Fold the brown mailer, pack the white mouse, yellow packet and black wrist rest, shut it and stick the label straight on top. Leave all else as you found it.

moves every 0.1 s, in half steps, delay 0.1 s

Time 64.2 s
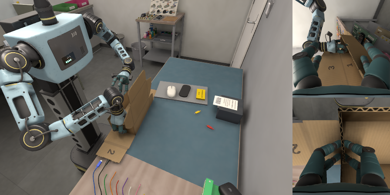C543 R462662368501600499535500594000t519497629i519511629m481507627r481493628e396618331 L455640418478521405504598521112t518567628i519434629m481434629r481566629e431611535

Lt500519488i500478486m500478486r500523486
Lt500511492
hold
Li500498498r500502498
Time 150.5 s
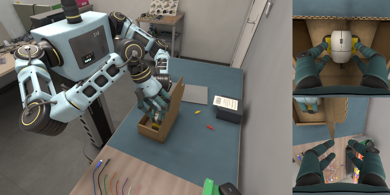C543 R506600339533593483582463457030t519477631i519523631m481524631r481477631e425582321 L511651379500600500547500589059t519538631i519462631m481462631r481538631e514599456

L517448572475500514500
L531476595466500519500
L540488603463500521500
L541492605461500521500
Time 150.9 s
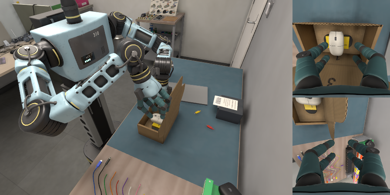C543 R506600339533593483582463457030t519477631i519523631m481524631r481477631e425582321 L512641388494599488546513588059t519538631i519462631m481462631r481538631e518598470

R500494506 L541496605463500521500
R513478527499500498500 L539500601463500521500
R531462555499500496500e545464521 L537510593464500520500
R543462581e561452533 L527532569475500514500
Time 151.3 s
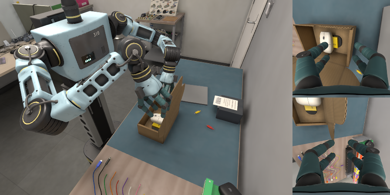C543 R507599341533593483582462457030t519477631i519523631m481524631r481477631e426581322 L519640405482592466543538582059t519538631i519462631m481462631r481538631e515598498

R550470593e569460545 L516550541485500507500
R551484599e573472556 L506544517
R551494599 L501526504
R550498601
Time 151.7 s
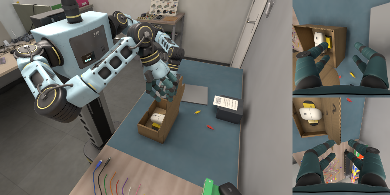C543 R515594355534592482582461457030t519477631i519523631m481524631r481477631e437575329 L522646413477587456540550577059t519538631i519462631m481462631r481538631e510596510

R547498598 L496502499
R532498572
hold
hold
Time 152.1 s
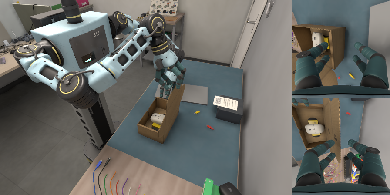C543 R524594371534592482582461457030t519477631i519523631m481524631r481477631e447572340 L522647413477587456540550577059t519538631i519462631m481462631r481538631e510597510

hold
hold
hold
R504512499501502504500t500506500i500494500m500494500r500505500 L499508503
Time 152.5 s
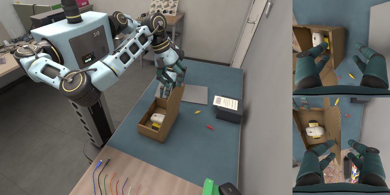C543 R524594372534592482582461457030t519477631i519523631m481524631r481477631e448572341 L522647413477587456540550577059t519538631i519462631m481462631r481538631e510597510

R508524498502502508500 L501516502
R506534498t500506500i500494500m500494500 L501524502500502500500
R502534499t500506500i500494500m500494500r500505500 L501526502
R498528501t500506500i500494500m500494500r500505500 L500518500
